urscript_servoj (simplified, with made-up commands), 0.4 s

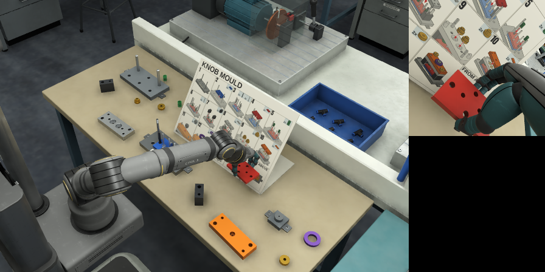R joints -79 -41 -99 100 -37 40 -8, 463 -260 115, 0 0 -100, 99 -10 0, 50, tips 12 7 105, 17 70 105, 3 70 105. Torso joints 487. Base. Camera -238 -802 1151, 49 50 -71, 72 -70 0
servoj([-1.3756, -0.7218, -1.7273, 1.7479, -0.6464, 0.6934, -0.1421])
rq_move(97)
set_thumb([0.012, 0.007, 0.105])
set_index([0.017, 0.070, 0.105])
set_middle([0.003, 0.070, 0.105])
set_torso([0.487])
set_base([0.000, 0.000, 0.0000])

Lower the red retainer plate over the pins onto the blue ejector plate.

servoj([-1.3755, -0.7213, -1.7264, 1.7463, -0.6458, 0.6951, -0.1423])
rq_move(144)
set_thumb([0.014, 0.036, 0.099])
set_index([0.017, 0.051, 0.102])
set_middle([0.004, 0.060, 0.103])
set_base([0.001, 0.120, 0.0014])
